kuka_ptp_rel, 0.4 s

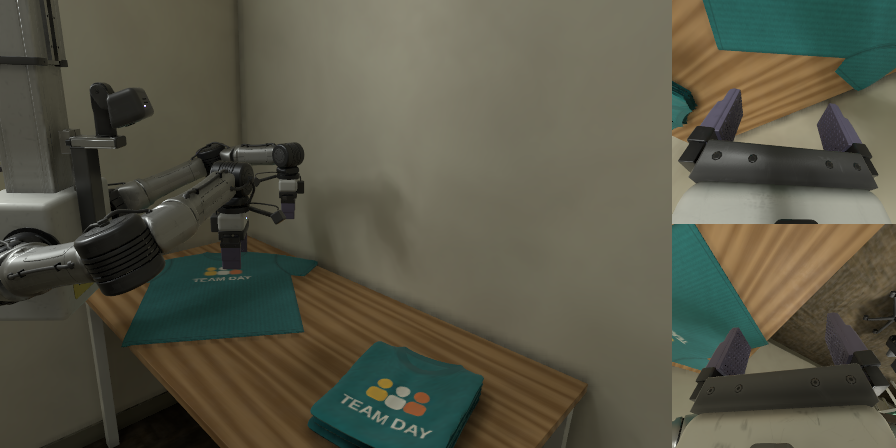R joints 111 36 -88 107 110 -98 73, 463 -132 320, 0 0 -100, 0 -100 0, 94. L joints 114 44 -100 87 106 -98 42, 566 277 311, 0 0 -100, 0 100 0, 94. Torso joints 213. Base. Camera 617 -1096 690, 7 95 -29, 100 -6 3

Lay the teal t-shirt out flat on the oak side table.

R: PTP_REL {A1 -0.36, A2 -0.19, A3 0.02, A4 0.20, A5 -0.29, A6 0.22, A7 -0.67}
R: GRIP(60.0)
L: PTP_REL {A1 -0.22, A2 0.76, A3 0.04, A4 0.71, A5 -0.28, A6 0.11, A7 -1.04}
L: GRIP(60.0)
SET_base({forward 0.2, left 0.3, turn_left 0.01})
